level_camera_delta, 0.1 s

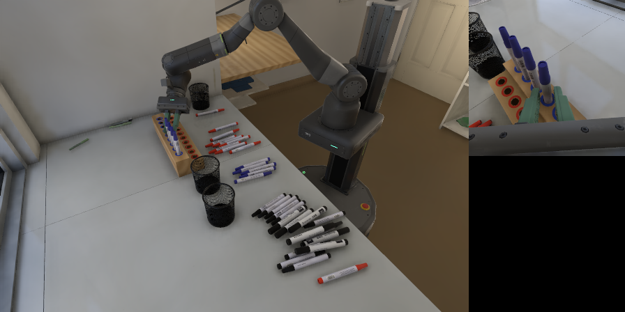R -256 578 824, -13 59 -80, -99 1 16, 20. Base. Camera 1503, -3 65 76, 100 4 0

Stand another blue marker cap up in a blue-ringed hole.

R500500500500500500500 B500500500
